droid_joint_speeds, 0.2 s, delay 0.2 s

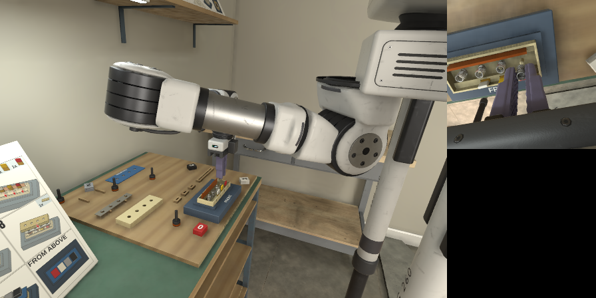R joints -36 102 94 132 84 80 84, 551 -177 93, 0 1 -100, 2 -100 -1, 11. Torso joints 679. Base. Camera 276 495 450, 35 -87 -36, -92 -39 5

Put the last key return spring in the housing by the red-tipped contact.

[0.01, -0.01, 0.02, 0.01, 0.02, -0.01, -0.02, 0.92, 0.000, 0.000, 0.000, 0.00]
